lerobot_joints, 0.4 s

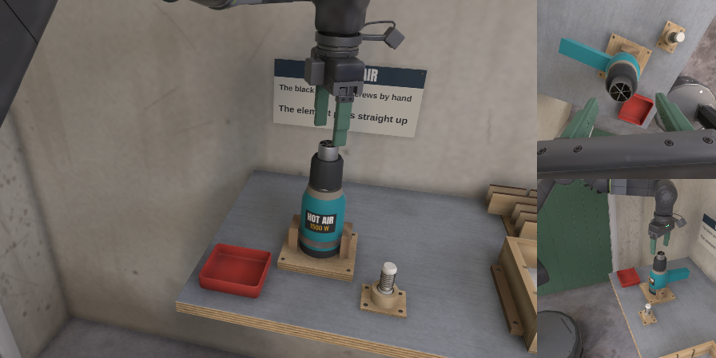R joints 41 57 36 0 87 -138, 540 -505 271, 0 1 -100, -99 -12 0, 76. Torso joints 471. Camera -99 -324 539, 87 -11 -49, -12 -99 1
{"j1.pos": 41.1, "j2.pos": 57.5, "j3.pos": 35.5, "j4.pos": 0.3, "j5.pos": 87.2, "j6.pos": -138.1, "grip.pos": 69, "t1.pos": 471.3}

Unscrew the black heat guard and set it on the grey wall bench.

{"j1.pos": 40.9, "j2.pos": 59.9, "j3.pos": 36.8, "j4.pos": 0.1, "j5.pos": 83.1, "j6.pos": -133.8, "grip.pos": 69, "t1.pos": 471.2}
